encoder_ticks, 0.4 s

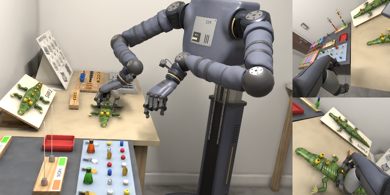R joints 46 45 -84 118 13 -96 109, 452 -206 31, 4 -3 -100, 83 -56 5, 7, tips 17 32 106, 18 64 108, 7 45 63, -10 43 56, -22 42 51. L joints 57 40 -87 130 22 -91 88, 420 100 103, 0 0 -100, -100 0 0, 34, tips 15 -13 124, 15 -80 125, 6 -43 74, -10 -41 66, -21 -39 60. Torso joints 793. Base. Camera 1177 1020 527, -58 -76 -29, -81 59 9
2577,2556,1089,3388,2198,956,3287,7,17,32,106,18,64,108,7,45,63,-10,43,56,-22,42,51,2694,2509,1056,3530,2295,1017,3049,34,15,-13,124,15,-80,125,6,-43,74,-10,-41,66,-21,-39,60,793,0,0,2048

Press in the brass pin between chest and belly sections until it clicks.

2578,2556,1091,3394,2200,950,3287,11,17,29,106,17,65,108,7,43,73,-10,40,64,-21,40,57,2694,2509,1056,3530,2295,1017,3049,34,15,-12,124,15,-80,125,6,-44,73,-10,-41,66,-22,-39,59,793,0,0,2048
